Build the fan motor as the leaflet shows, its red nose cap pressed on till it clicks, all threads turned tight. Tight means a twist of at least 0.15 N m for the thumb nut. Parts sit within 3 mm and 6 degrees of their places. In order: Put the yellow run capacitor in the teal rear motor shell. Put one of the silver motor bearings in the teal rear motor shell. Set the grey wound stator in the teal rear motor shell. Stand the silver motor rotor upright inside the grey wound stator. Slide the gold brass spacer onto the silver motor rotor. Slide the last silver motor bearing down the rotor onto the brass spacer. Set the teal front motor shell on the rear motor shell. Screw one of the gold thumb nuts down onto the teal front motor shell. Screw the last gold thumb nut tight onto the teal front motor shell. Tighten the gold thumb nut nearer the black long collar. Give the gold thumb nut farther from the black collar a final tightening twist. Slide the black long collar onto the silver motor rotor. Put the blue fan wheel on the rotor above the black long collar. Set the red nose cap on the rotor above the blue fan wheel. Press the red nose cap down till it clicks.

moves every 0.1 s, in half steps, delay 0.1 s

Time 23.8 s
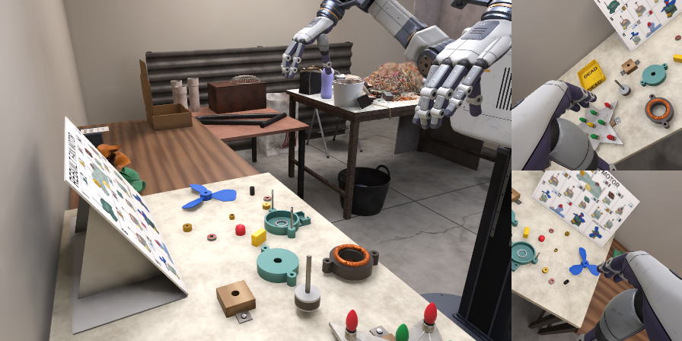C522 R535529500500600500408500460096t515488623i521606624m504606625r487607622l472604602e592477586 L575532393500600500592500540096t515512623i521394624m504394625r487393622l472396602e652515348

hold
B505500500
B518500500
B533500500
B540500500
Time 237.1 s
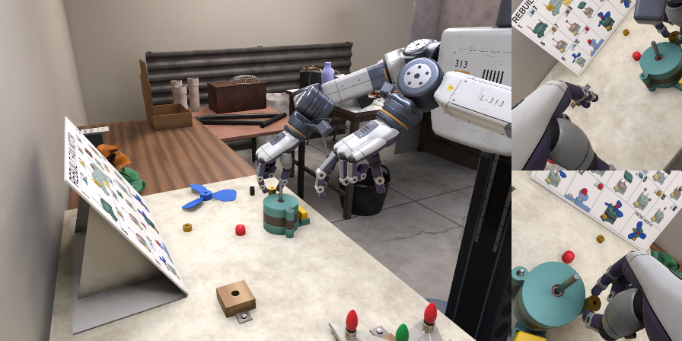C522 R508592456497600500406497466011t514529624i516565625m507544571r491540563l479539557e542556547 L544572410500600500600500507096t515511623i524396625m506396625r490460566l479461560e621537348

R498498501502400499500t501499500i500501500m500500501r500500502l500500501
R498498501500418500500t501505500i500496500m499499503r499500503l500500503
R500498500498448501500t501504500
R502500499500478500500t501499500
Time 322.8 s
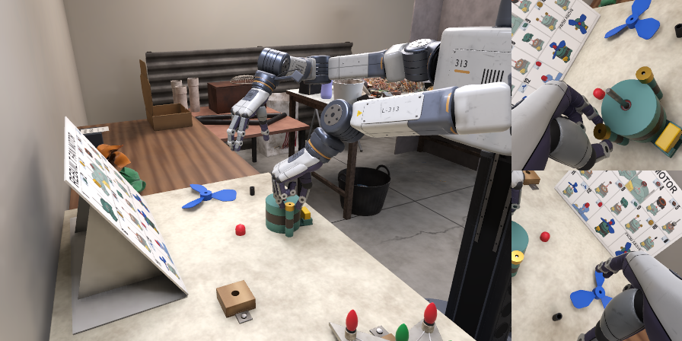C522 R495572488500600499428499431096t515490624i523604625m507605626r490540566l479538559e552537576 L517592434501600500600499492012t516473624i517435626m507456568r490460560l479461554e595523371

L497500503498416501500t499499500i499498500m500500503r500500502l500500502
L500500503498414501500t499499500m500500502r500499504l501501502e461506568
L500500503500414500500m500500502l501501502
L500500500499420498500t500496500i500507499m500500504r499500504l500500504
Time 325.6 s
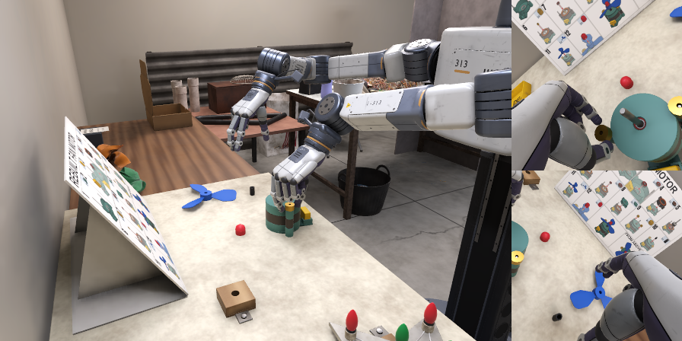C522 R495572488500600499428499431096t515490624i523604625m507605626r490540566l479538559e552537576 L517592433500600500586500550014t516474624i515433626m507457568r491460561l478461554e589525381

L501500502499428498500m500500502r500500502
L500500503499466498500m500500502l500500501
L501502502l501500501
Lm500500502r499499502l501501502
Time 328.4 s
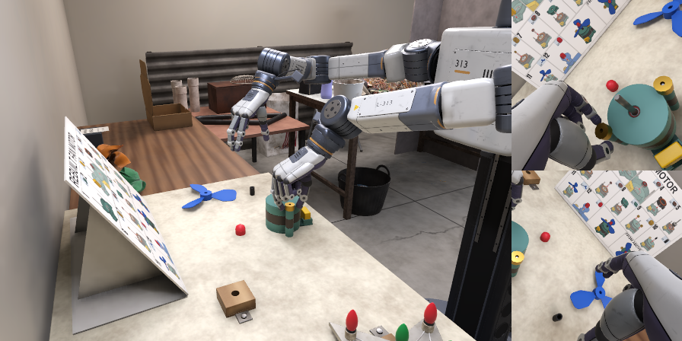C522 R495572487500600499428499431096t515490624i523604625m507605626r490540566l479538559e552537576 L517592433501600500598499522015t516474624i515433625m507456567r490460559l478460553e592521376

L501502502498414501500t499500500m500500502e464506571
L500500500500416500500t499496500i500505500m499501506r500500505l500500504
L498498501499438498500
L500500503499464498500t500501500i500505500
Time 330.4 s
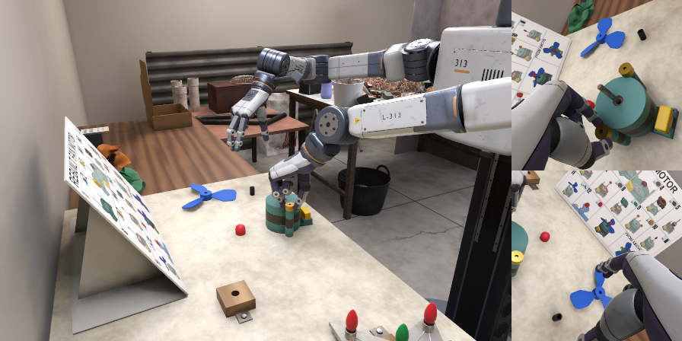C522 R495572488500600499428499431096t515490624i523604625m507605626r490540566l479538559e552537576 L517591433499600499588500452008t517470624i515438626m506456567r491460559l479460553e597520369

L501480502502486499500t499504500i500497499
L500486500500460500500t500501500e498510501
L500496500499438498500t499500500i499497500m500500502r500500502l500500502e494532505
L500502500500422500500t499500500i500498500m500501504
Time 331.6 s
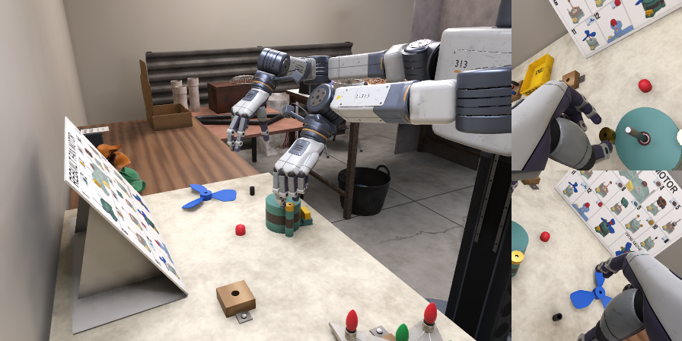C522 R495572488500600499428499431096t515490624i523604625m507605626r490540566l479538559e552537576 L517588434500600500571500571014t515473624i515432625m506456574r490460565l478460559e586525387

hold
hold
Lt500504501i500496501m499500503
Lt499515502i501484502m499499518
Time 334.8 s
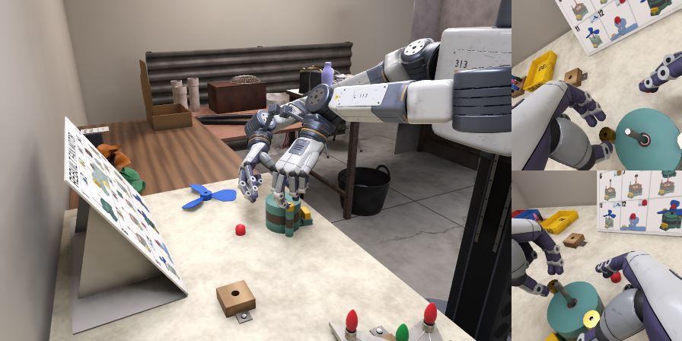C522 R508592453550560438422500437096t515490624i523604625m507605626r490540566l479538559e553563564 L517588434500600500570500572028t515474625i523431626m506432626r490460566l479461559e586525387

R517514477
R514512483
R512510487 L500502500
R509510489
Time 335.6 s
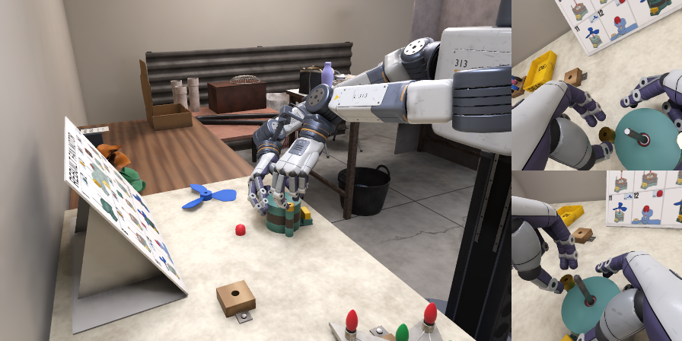C522 R513597447550560438422500437096t515490624i523604625m507605626r490540565l479538559e552564561 L517589434500600500570500571028t515474625i523431626m506432626r490460566l479461559e586525387

Rt500507501i500495501m499496500
Rt500507501i500495501
Rt500506500i500495500m500496499
Rt500504500i500496500m500496500
Rt500499500i501497500m500495500
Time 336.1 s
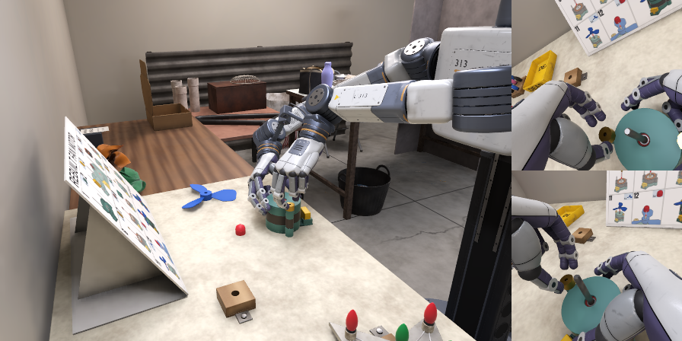C522 R513597447550560438422500437088t515497624i523598626m506600625r490540565l479538559e552564561 L517589434500600500570500572028t515474625i523431626m506432626r490460566l479461559e586525387

Ri501496500m500495500
Ri500496500m500495500
Ri500497500m500495500
Ri500501500m500495500
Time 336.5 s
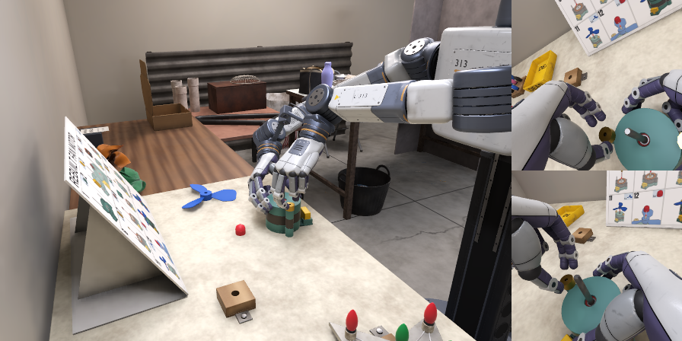C522 R513597447550560438422500437083t515496624i524593626m506594625r490540566l479538559e552564561 L517589434500600500570500572028t515474625i523431626m506432626r490460566l479461559e586525387

Rt500502500i499500500m500499500
Rt500508501i500497500m500497500r500500499l500501499
Rt500517502i500492501m500493500r500500497l501501498
Rt501524501i499488501m500488499l501501497
Rr500500497
Rt502523500m500487499r500500497l500500498
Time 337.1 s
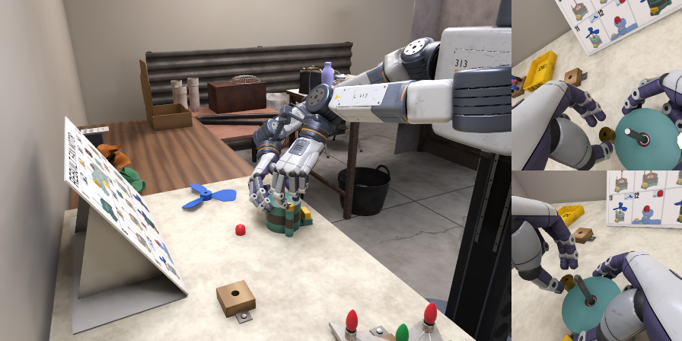C522 R513597447550560438422500437078t515499625i523592626m506592625r490540563l479540556e552564561 L517589434500600500570500572028t515474625i523431626m506432626r490460566l479461559e586525387

Rl500500498
Ri499489500r500500497l500500498
Rm500488499l501501498
hold
R503500500500502500500r500501497l500501498 L501506502
L501518504t500498500i500503500m500502500
L501520504t500494500i500507500m500506500
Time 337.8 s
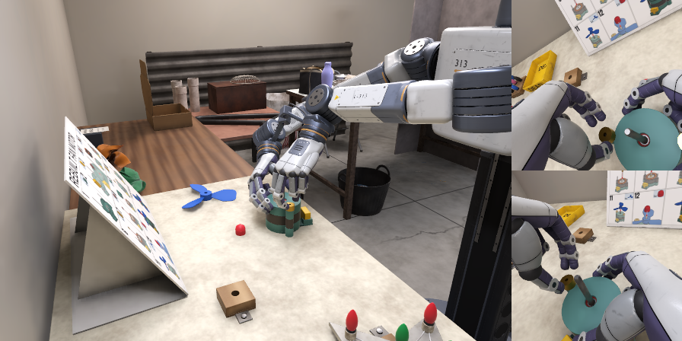C522 R513597447550560438422500437078t515499625i523591626m506592625r490541559l479541553e553564561 L517589434500600500570500572028t515474625i523431626m506432626r490460566l479461559e586525387

R500500500r500501498l500501499 Li500507500
Lt500495500i500507500m500506500
Lt500499500i500507500m500506500
Lt500493498i500505498m500504498
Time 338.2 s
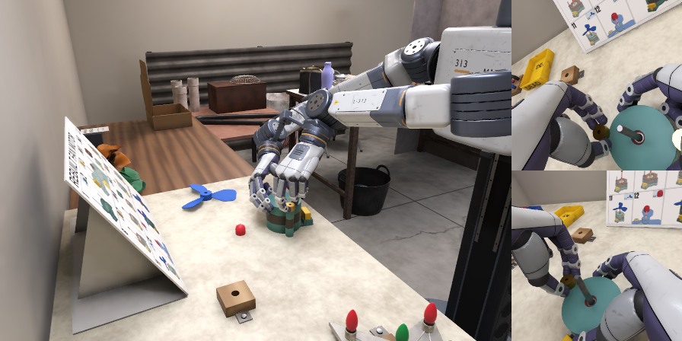C522 R513597447550560438422500437078t515499625i523591626m506592625r490542556l478542551e553564561 L517591434500600500570500571017t515470625i523438626m506437626r490460566l479461559e586527388

Lt501481494i499509496m499508496r500500498l500499498
Lt503470488i498513494m499512493r500500497l501500497
Lt503468486i497514494m499514493l501499497
Li497515495m499515493r500500497l501499497
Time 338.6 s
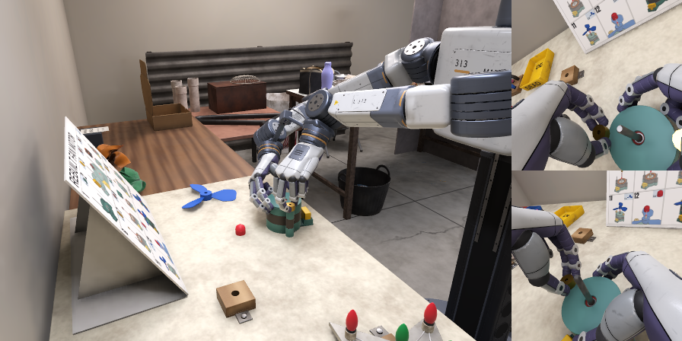C522 R513597447550560438422500437078t515499625i523591626m506592625r490542556l478542551e553564561 L517592434500600500570500571013t516468624i524441625m506439625r490460564l479461558e585527388

Lt501478492i498511496m500512495r500500497
Lt501478492i498511496m500512495r500500497l500500498
Lt501479492i497510496m500511495r500500497l500500498
Lt501478492l500500498
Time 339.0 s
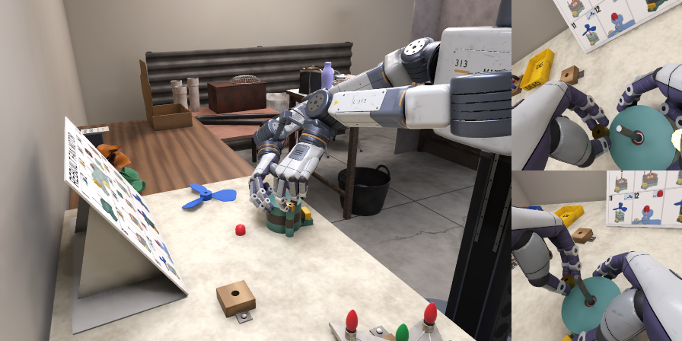C522 R513597447550560438422500437078t515499625i523591626m506592625r490542556l478542551e553564561 L517592434500600500570500572012t516468624i525442625m506438625r490460560l479460555e585527388

L500500500500512500500r500499497l500499498
L500500500500530500500t502475490i498512495m499513494l500499498e509488477
L502500499500542500500t501478492i498511496m500511495
L502500499500544500500t501477491m500512495r499499499l500499499
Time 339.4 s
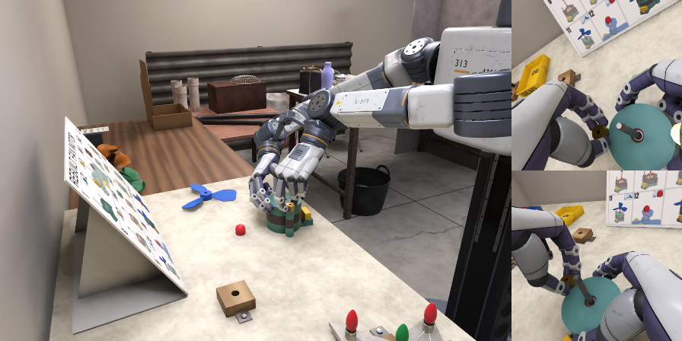C522 R513597447550560438422500437078t515499625i523591626m506592625r490542556l478542551e553564561 L517592434500600500577500564012t516468624i524441625m506439625r491459557l479459552e586526386

L500500497500544500500t501474489i498512495m500513494
L499500498500546500500t502471487i498514494m499515493r499498499
L500500500500546500500t502470487i497515494e521492466
L500500500500546500500i497514495
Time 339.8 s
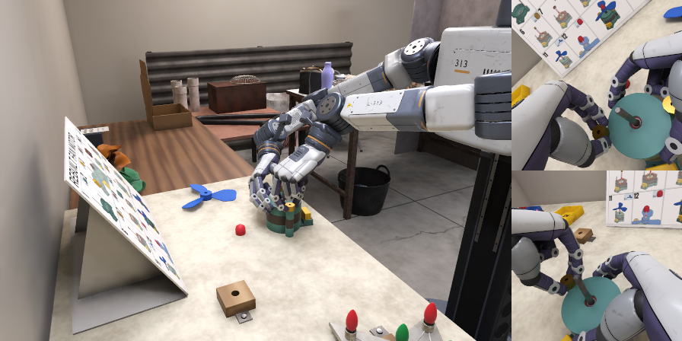C522 R513597447550560438422500438078t515499625i523591626m506592625r490542556l478542551e553564561 L517592434500600500593500536012t516468624i524442625m507439625r490458556l478458551e590525378

L499500498500546500500t502470487
L499500498502546499500
L500500500502546499500
Re499500498 L500500500500546500500e514496480
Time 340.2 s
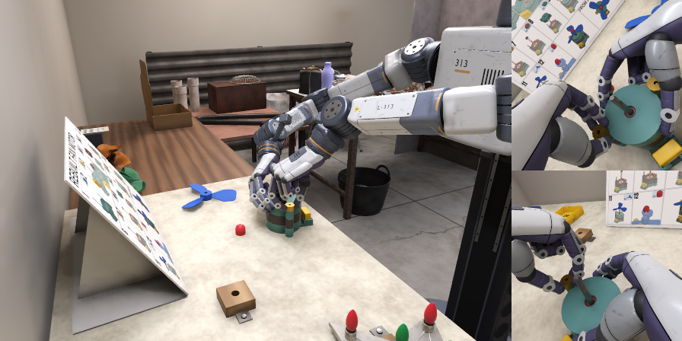C522 R513597447549560437422499438078t515499625i523591626m506592625r490542556l478542551e553564561 L517592434500600499600500503012t516468624i525442625m507439625r490457556l478458551e594525372

L500500500500546500500
L499500498500546500500t501472489i496512495m499514494
L499500498503534500500t502470487i496513494m499515493
hold
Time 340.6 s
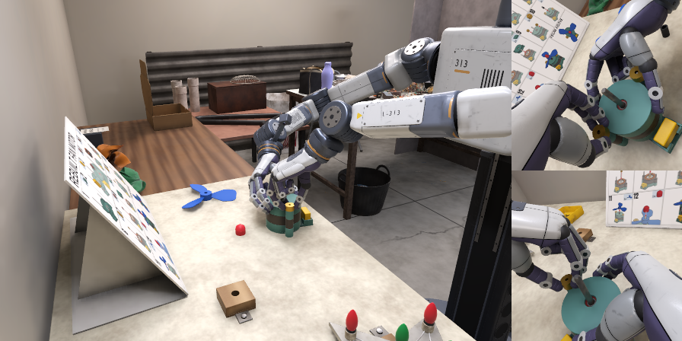C522 R513597447549560437422499438078t515499625i523591626m506592625r490542556l478542551e553564561 L517591434500600499595499469012t516468624i524442625m507439625r490457556l478458551e597524369

L497500500500504500500
hold
hold
L500498500500498500500t501471487i498513495m498514493
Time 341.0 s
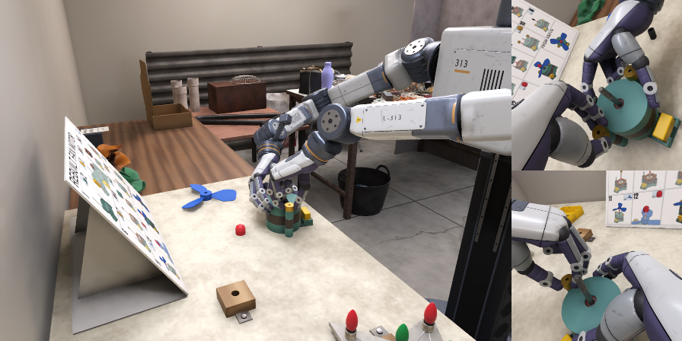C522 R513597447549560437422499438077t515499625i523591626m506592625r490542556l478542551e553564561 L517592434500600500593500462012t516468624i523442625m507439625r490457556l478458551e597525368

L500500500500496500500t500485495i499506498m499507497
L500500500500488500500t500501500i499500500m501500500
Re500500500 L500500500499456498500t500503500i499497500m501498500e492516509
L500500500499424498500t501504500i500496500m501496500
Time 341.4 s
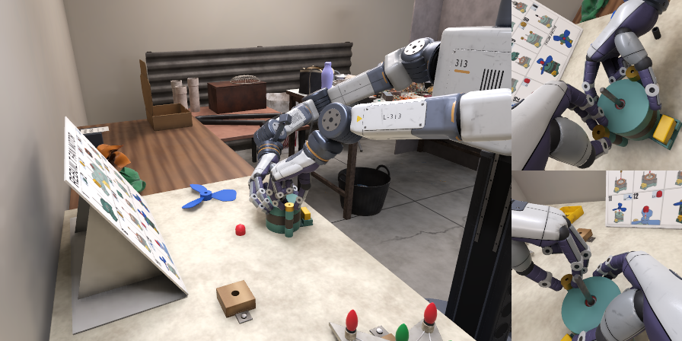C522 R513597447549560437422499438078t515499625i523591626m506592625r490542556l478542551e553564561 L517591434500600500595500470016t516470624i524440626m507437626r490457556l478458551e597525368

L500500500500406500500t500506500i500492500m500493500r500502502l500501502
L500500500498402501500i500491500r500501504l501502503
L500500503498400501500t499502500i500495500m499498500r501503505l501502506e456508572
L500500503498404501500r500501506l500501503
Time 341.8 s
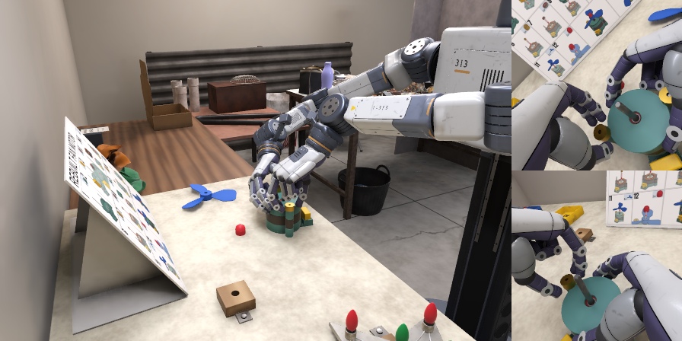C522 R513597447549560438422500438078t515499625i523591626m506592625r490542556l478542551e553564561 L517591434501600500593499537029t516475624i524432625m507431626r490459559l478460553e592528376

L500500503498436501500
L501502502r500499503l500500502
Lr500500502
Lr500500502
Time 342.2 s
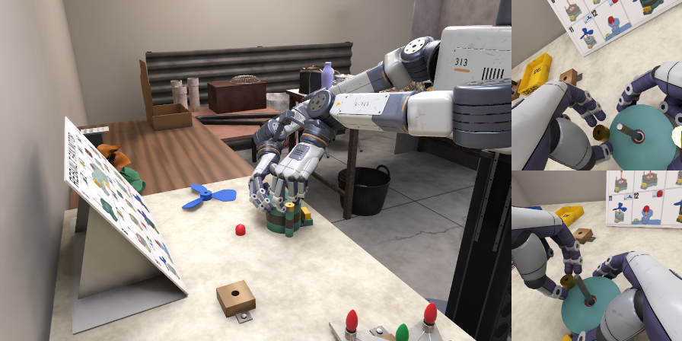C522 R513597447550560438422500438078t515499625i523591626m506592625r490542556l478542551e553564561 L517591434500600500573500569028t515475624i524431625m506431626r490459564l478460557e586530386

Ll501500502
hold
Rt500523501r499501500
L500500503
hold
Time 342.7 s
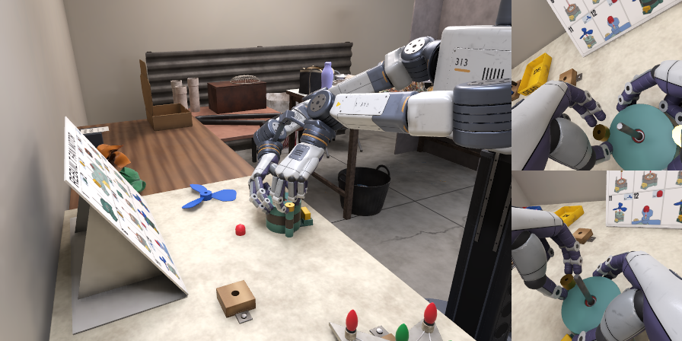C522 R513597447550560438422500438078t515499625i523591626m506592625r490542556l478542551e553564561 L517591434500600500573500568028t515475624i524431625m506432626r490460566l479460559e586530386

hold
hold
L500502497t500495500i500505500m500506500
L502502496
Lt500495500i500505500m500506500
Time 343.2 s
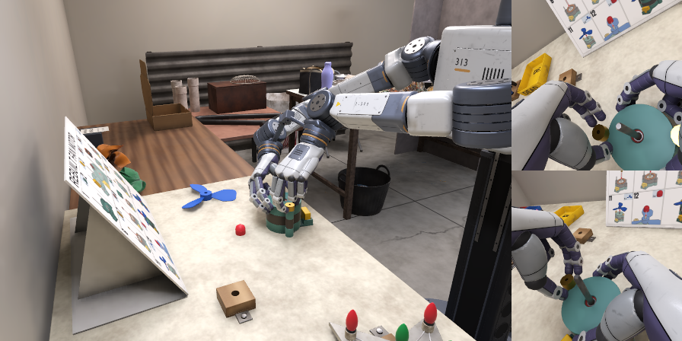C522 R513597447550560438422500438078t515499625i523591626m506592625r489543556l478542551e553564561 L517592434500600500573500568026t515474624i524433625m506433626r490460566l479460559e586530386

Lt500496500i500505500m500506500
Lt499496500i500505500m500501500
Lt499500500i500506500
Lt500493498i499503499m500505498
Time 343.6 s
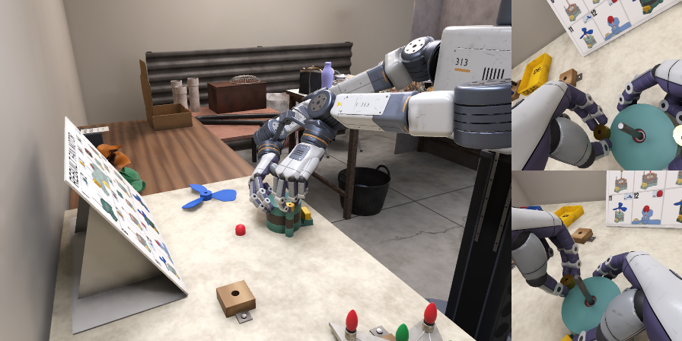C522 R513597447550560438422500438078t515499625i523591626m506592625r489543556l478542551e553564561 L517591434500600500573500568017t515470625i524438626m506438626r490460566l479460559e586530386

Lt501481494i498507497m499512495r500500498l500500498
L500502500500502500500t503470488i498512495m499516493r500500497
L500502500500518500500t503469487i498514494m499516492l501500497e504492489
L499502498500534500500i498514494m500516492r500500497
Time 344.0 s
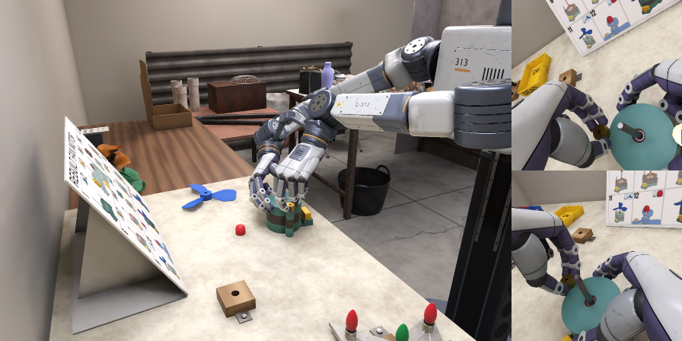C522 R513597447550560438422500437078t515499625i523591626m506592625r489543556l478542551e553564561 L517592434500600500575500567013t516468624i524440625m506440626r490460564l479460557e586530386

L499500498500544500500r500500497l501499498
L499500498500546500500r500500497l500500498
L500500500500546500500t501473489i497511496m498515493r500500497l500500498
L500500500500544500500t500478492i498508497m498512495l500500498e519490467
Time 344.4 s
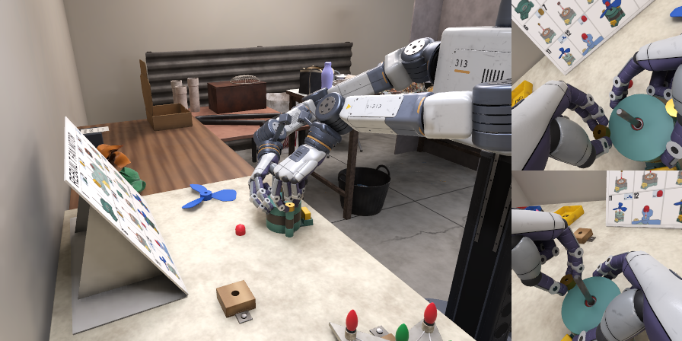C522 R513597447550560438422500438078t515499625i523591626m506592625r489543556l478542551e553564561 L517592434500600499593500536013t517468624i524441625m507440625r490460560l479460554e591529378

L500500500502544499500t501475490i497510496m499514494r500499497l500499498
L500500500502544499500t500477492i498510497m500512495l500499498
L500500500500544500500t500479492i498510497l500499498
L500500500500544500500t500478492r500499499
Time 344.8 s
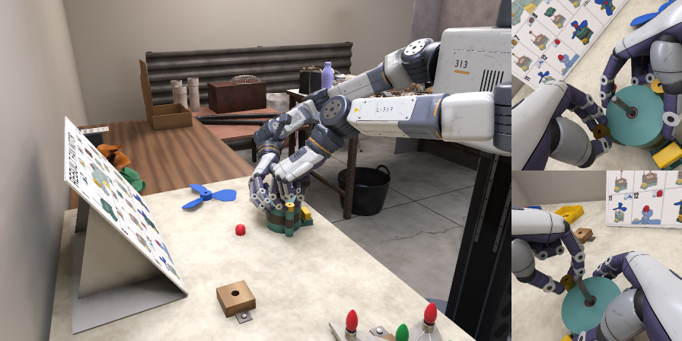C522 R513597447550560438422500438078t515499625i523591626m506592625r489543556l478542551e553564561 L517592434501600500600499508013t517468624i524440625m506440625r490459557l478459552e593528373

L500502500500546500500i498511496l500499499
L500502500503546500500e513494481
Re500498500 L500502500502544499500t500476491r499499499
L500500500500542500500
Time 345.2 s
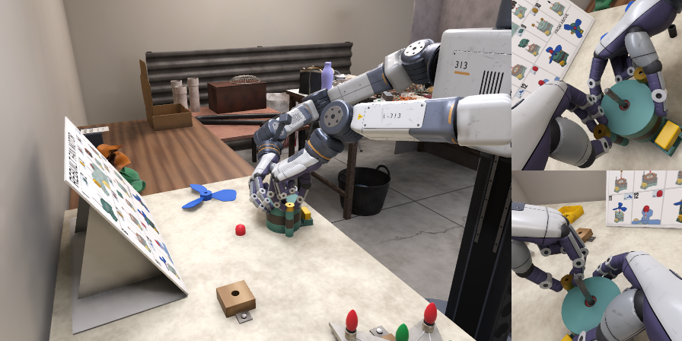C522 R513597447550560438422500438078t515499625i523591626m506592625r489543556l478542551e552565562 L517592434500600500597500475013t517468624i524440625m505440625r490458557l478458551e597527369

L498500501500526500500t500474490i497512495m500513494
hold
L498500501500502500500t500472489i498514495m500514494r500499500
Lt500471488i498514495
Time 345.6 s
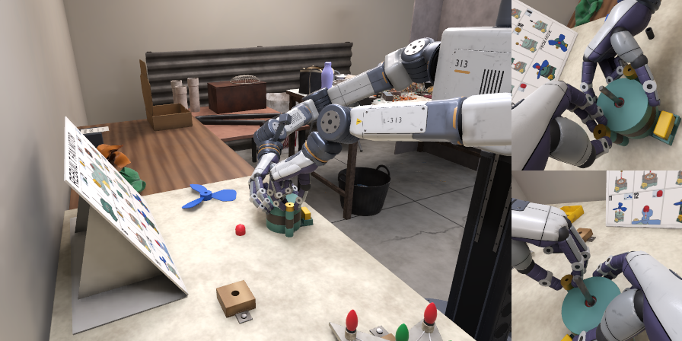C522 R513597447550560438422500438078t515499625i523591626m506592625r489543556l478542551e552564561 L517592434500600500592500460013t517468624i524440625m506441625r490457556l478458551e598527368

L500500500t500470487m499514493
Rt502522501m501489500 Lt500477491i498511496m499511495
L500500500500496500500t500492498i500504499m500504499
L500502500500488500500t500501500i500499500m501499500e502512499
L501502502500458500500t500503500i500497500m501497500e497544508
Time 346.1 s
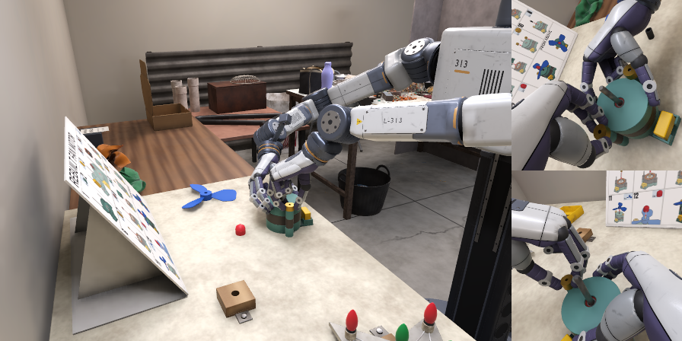C522 R513597447550560438422500438078t515499625i523591626m506592625r489543556l478542551e553564562 L517592434500600500592500461013t517469624i524440625m505440626r490457556l478458551e598527368

L500502500499424498500t500504500i500495500m500495500e489552520
L499502498500404500500t499506500i500492500m500491499r500502503l500502503
L500502500498398501500t499504500i500494500m500493499r500501503l500501503
L498500501498394501500t499501500m500497500r500502506l501502505
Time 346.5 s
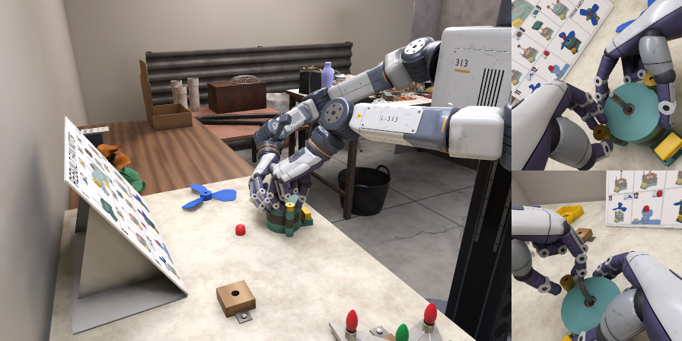C522 R513597447550560438422500438078t515499625i523591626m506591626r489543556l478542551e553564561 L517592434501600500600499506023t516474624i524436625m506434626r490457557l478458551e595535372

L498500501498394501500i499499500r500501504l501501503e456508580
L500500500497426500500l500500502
L500498500497470500500r500500502l500500502
Lr500500502
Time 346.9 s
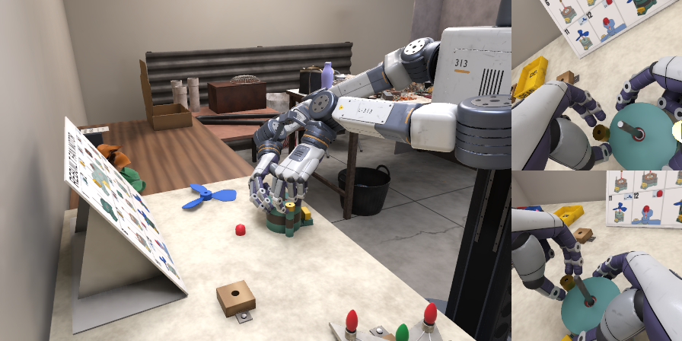C522 R513597447550560438422500437078t515499625i523591626m506591626r489543556l478542551e553564561 L517592434500600500574500568029t512476624i524431625m506431626r490459562l478460556e587537385

Lt504499500r500500502
Lt504495500i500503500m500504500r500500503l501501502
Lt503494500i500504500m500506500
L498498501t503493500i500504500m500506500
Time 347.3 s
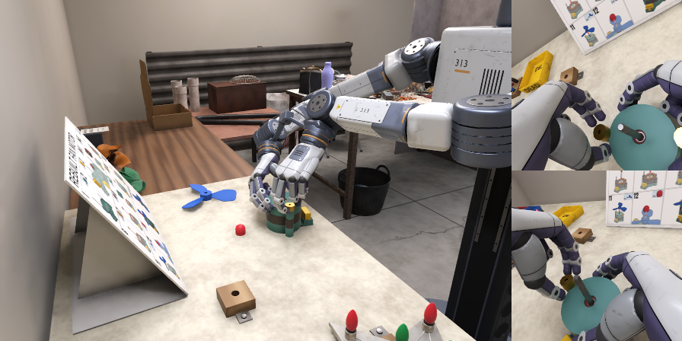C522 R513597447550560438422500438078t515498625i523591626m506591626r489543556l478542551e553564561 L517592434500600500572500570028t512476625i523432625m506432626r490459565l478461558e587537386

Lt503493499i500504500m500506499
Lt503498499i500504500m500506499
Li500505500m500501499
Lt502501500i500505500
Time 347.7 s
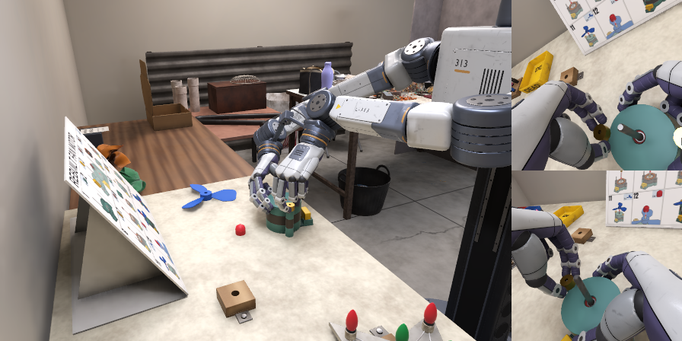C522 R513597447550560438422500438078t515498625i523591626m506591626r489543556l478542551e553564561 L517592434500600499572500570018t513471624i523437625m506439626r490459566l479461559e587537386

Li500505500
Lt501492499i500503499m500505499r500500499
Lt502482495i499508497m500509497r500500497l500499498
Lt502482494i498508496m500509496l501500497
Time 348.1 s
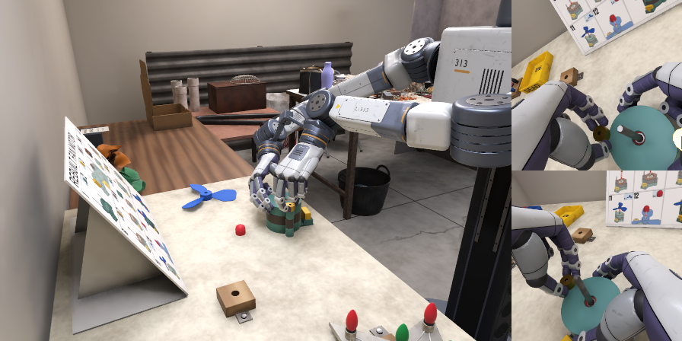C522 R513597447550560438422500437078t515498625i523591626m506591626r489543556l478542551e553564561 L517591434500600500572500570016t515471624i524441626m506439625r490459566l479461559e587537387

Lt502480493i498509496m500510495r500500497l501500497
Lr500500497l501499497
Lr500500497l501500498
Lr500500497l500500498
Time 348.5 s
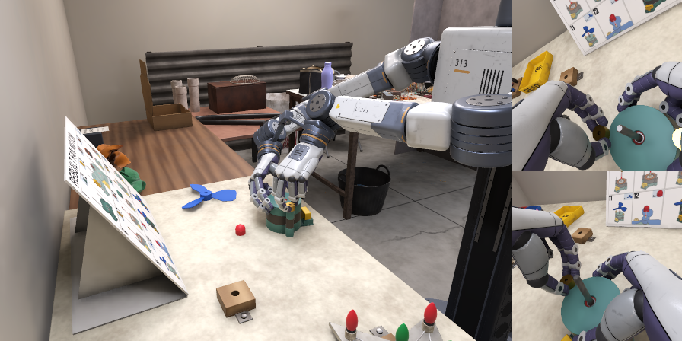C522 R513597447550560438422500437078t515498625i523591626m506591626r489543556l478542551e553564561 L517592434500600500572500570013t515469624i523442625m507440625r490459562l479461556e587537387

Lr500500497l500500498
hold
L502498499500506500500r500499497l500499498
L502498499500524500500
